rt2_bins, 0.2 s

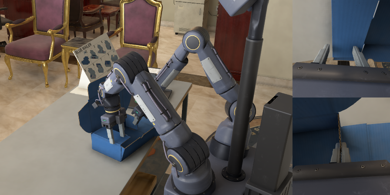R 535 -112 52, 46 0 -89, 1 -100 0, 2. L 463 105 98, -15 -3 -99, 3 -100 2, 58. Base. Camera -439 1104 945, 54 -72 -44, -79 -61 2

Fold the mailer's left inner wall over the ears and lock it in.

0 128 128 128 128 128 128 255 127 128 125 127 133 128 120 128 128 128
